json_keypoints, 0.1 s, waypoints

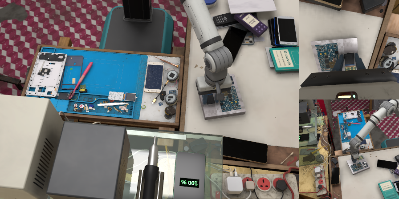R 712 409 43, 10 3 -99, 26 -97 0, 34. Camera 1295 282 1115, -46 -8 -88, -11 99 -3
{"arm": {"points": [700.0, 405.2, 162.3, 705.1, 434.9, 43.0, 719.1, 382.5, 42.9]}}

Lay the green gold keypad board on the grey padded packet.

{"arm": {"points": [700.1, 404.9, 156.2, 705.9, 433.5, 37.1, 718.7, 384.4, 36.7]}}
